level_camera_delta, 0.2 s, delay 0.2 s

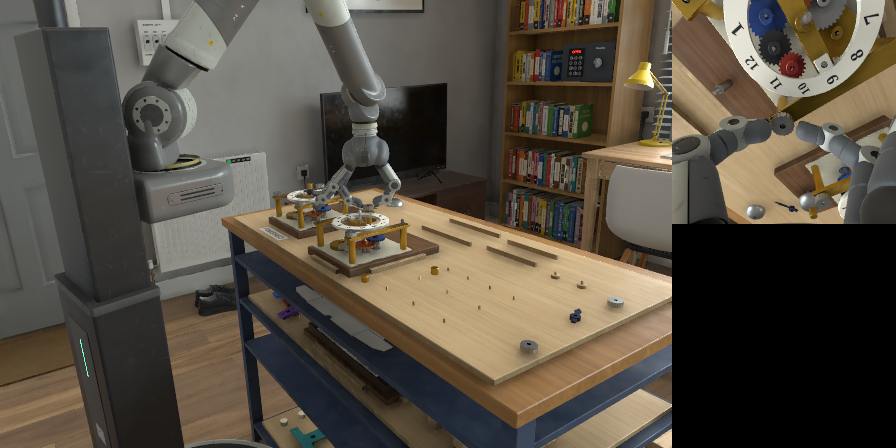R 61 350 1270, 0 100 -1, -99 0 11, 24, tips 0 -25 158, 30 123 159, 0 23 160, -30 124 157. Base. Camera 461, -1 30 95, 100 5 0

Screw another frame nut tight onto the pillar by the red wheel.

R501501501501514500488t500504500i500502498m500494500r500500500 B500500500
